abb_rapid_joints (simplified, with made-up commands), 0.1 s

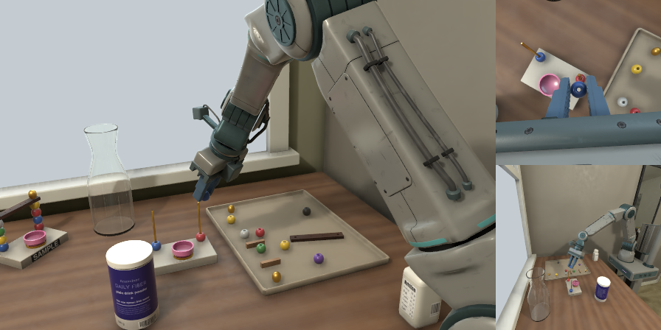R joints -29 35 -27 97 54 33 113, 676 147 143, 42 28 -86, 56 -83 1, 20. Torso joints 488. Base. Camera -185 346 541, 88 -30 -36, -33 -94 -2
MoveAbsJ [-28.6,34.6,-26.7,97.2,54.0,33.2,113.5], v10, fine, tool0;
g_MoveTo 20.1;
Set_torso [488.0];
Set_base [0.0,0.0,0.0];

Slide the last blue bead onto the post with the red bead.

MoveAbsJ [-28.5,35.5,-26.6,96.1,54.0,33.4,113.9], v50, fine, tool0;
g_MoveTo 16.2;
